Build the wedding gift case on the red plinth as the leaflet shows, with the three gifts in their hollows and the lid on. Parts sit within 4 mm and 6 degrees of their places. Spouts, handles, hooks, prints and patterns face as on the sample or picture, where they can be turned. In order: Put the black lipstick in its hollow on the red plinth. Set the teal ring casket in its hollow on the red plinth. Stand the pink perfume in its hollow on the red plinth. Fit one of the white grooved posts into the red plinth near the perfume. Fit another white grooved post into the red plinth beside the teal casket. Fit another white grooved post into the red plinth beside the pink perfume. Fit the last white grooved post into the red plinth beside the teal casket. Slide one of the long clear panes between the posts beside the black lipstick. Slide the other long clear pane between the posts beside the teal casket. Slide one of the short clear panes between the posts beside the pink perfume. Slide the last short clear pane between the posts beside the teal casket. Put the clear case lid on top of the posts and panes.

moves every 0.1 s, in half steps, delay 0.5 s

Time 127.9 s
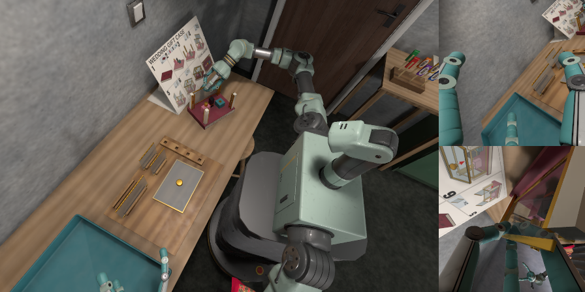C559 R507699446441565452566505425000t500490646i505504645m494503646e609655453 L466650252451507587587510549142t500582647i571459647m429459647e534704196

Rt502517490
Rt502517490
R501498497t501513493i487492491m511490492
Rt500505498i495497498m503496498
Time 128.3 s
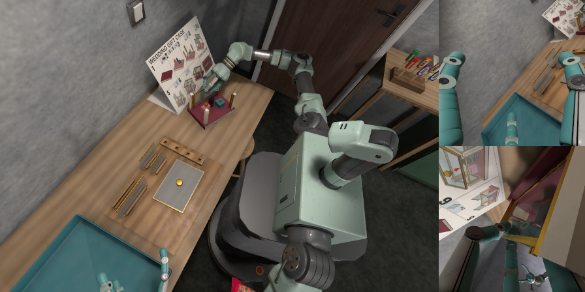C559 R507701446441565452566505425000t500490646i505504645m494503646e609655453 L466650252451507587587510549142t500582647i571459647m429459647e534704196

Rt500499500i501500500m499500500
Rt500498500i502501500m498501500
Rt500497499i503501499m497501499
Rt500496499i504502499m497502499
Rt500494500i508503501m493504500
Rt500496501
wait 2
R502494499
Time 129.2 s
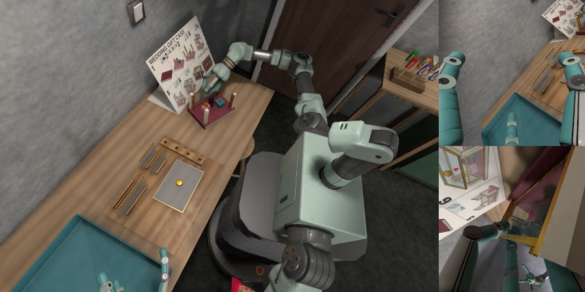C559 R507702446441565452566505425005t500487646i507505645m492505646e609656453 L466650252451507587587510549142t500582647i571459647m429459647e534704196

R502478499
R501458497
R495438484
R486430464502498499500
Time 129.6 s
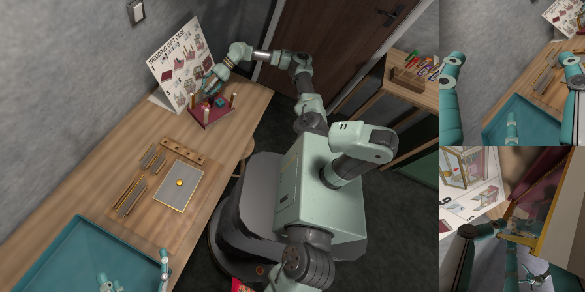C559 R507702446441565452566505425018t500482647i514508646m486508646e609656453 L466650252451507587587510549142t500582647i571459647m429459647e534704196

R471444431503496498500
R456464405504492495500t500499500i502501500m498501500
R448482389504490495500
R444486386504490495500
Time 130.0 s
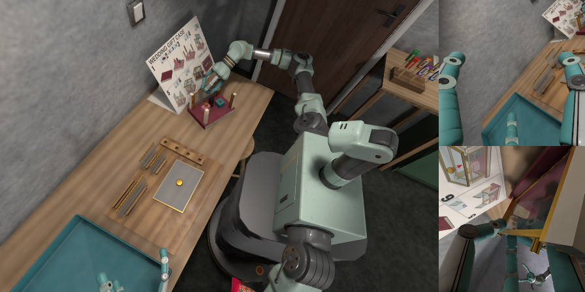C559 R507699446441565452566505425019t500482647i515508646m485508646e609655453 L466650252451507587587510549142t500582647i571459647m429459647e534704196

R445490384504492495500
R447492383504492495500
R448494384504492495500
R446494385504490495500
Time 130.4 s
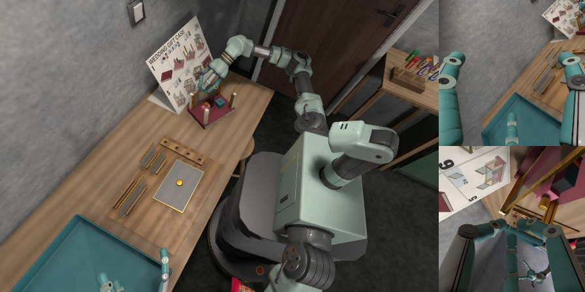C559 R502689435443567452568505427019t500482647i515508646m485509646e605656453 L466650252451507587587510549142t500582647i571459647m429459647e534704196

R446496385504490495500e392512471
R446498385504490495500
R446498385504490495500
R448500384504490495500
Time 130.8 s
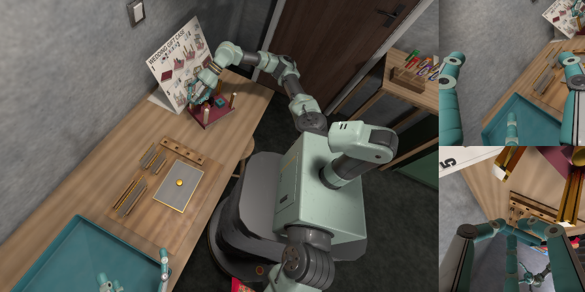C559 R491687414449570451572505431022t500481647i516509646m483509646e590662452 L466650252451507587587510549142t500582647i571459647m429459647e534704196

R448500384502492496500
R447500387501492495500
R447502387501492495500
R447502387502490496500
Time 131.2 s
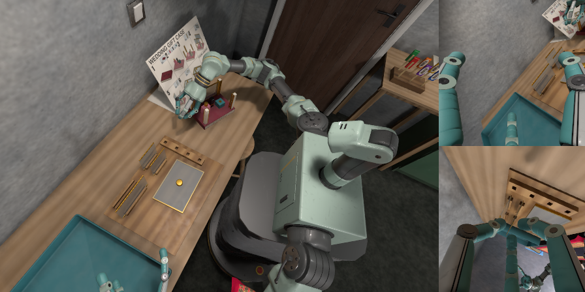C559 R481687393454573450577504436022t500481647i516509646m483509646e571665447 L466650252451507587587510549142t500582647i571459647m429459647e534704196

R447504387502490496500
R447504387502490496500
R447506387502490496500
R447508387502490496500
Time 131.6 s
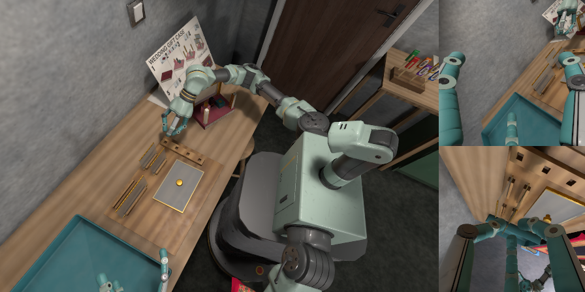C559 R471688371460576449580503441022t500481647i516509646m483509646e551666437 L466650252451507587587510549142t500582647i571459647m429459647e534704196

R447510387502490496500
R448512389502492496500
R452514396502492496500
R458516409501492497500
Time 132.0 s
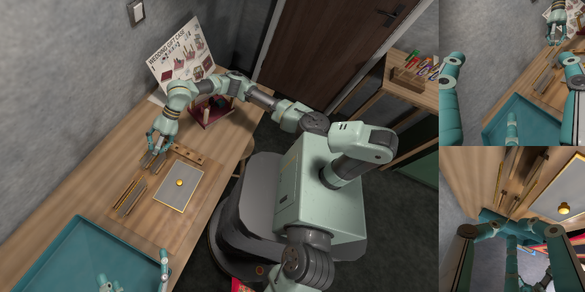C559 R461689350466578448584500446022t500481647i516509646m483509646e533665422 L466650252451507587587510549142t500582647i571459647m429459647e534704196

R472522437
R485524467500498500500
R497518490
hold
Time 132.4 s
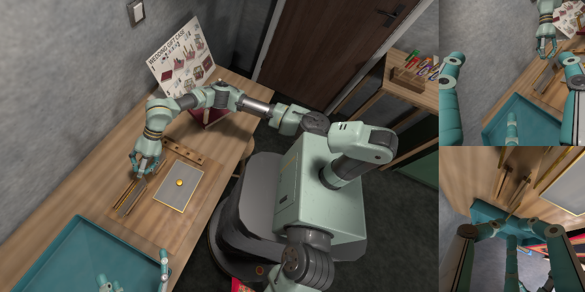C559 R450691328472580447588498452022t500481647i516509646m483509646e519663403 L466650251451507587587510549142t500582647i571459647m429459647e534704196

R503500501
hold
hold
hold
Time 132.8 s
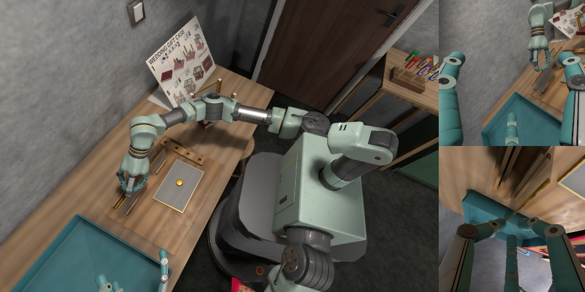C559 R444696315476581446589497455022t500481647i516509646m483509646e514662388 L466650251451507587587510549142t500582647i571459647m429459647e534704196

hold
R505496504
R506496506
hold
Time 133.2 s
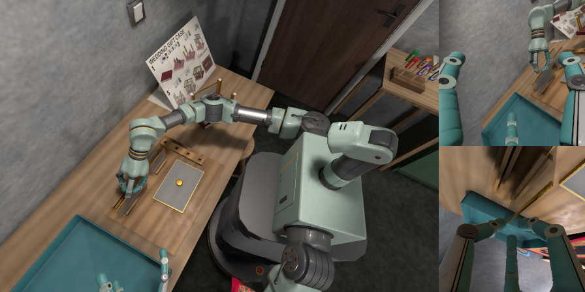C559 R444697314476581446589497455022t500481647i516509646m483509646e513663388 L466650252451507587587510549142t500582647i571459647m429459647e534704196

hold
hold
R501510502
R501522502
R503532501
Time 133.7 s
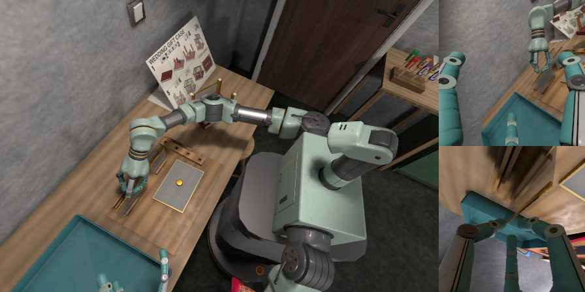C559 R444697315476581446589497455022t500481647i516509646m483509646e514663388 L466650251451507587587510549142t500582647i571459647m429459647e534704196

R503532501
R503530501
R503524501
R503514501
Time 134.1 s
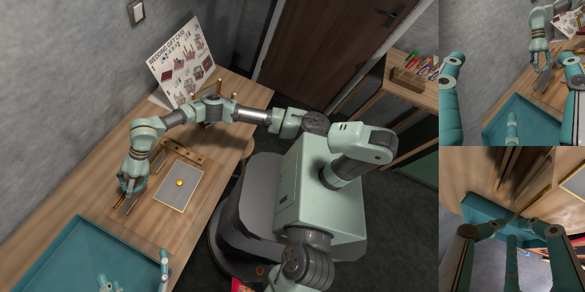C559 R444698315476581446589497455022t500481647i516509646m483509646e514663388 L466650251451507587587510549142t500582647i571459647m429459647e534704196

hold
hold
Rt500505500i497498500m503498500
Rt500506500i496498500m504498500
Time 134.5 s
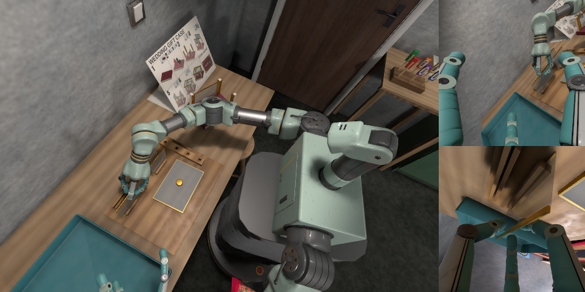C559 R444705315476581446589497455022t500481647i516509646m483509646e514667388 L466650251451507587587510549142t500582647i571459647m429459647e534704196

hold
Rt500506500i496498500m504498500
Rt500506500i496498500m504498500
Rt500506500i496498500m504498500
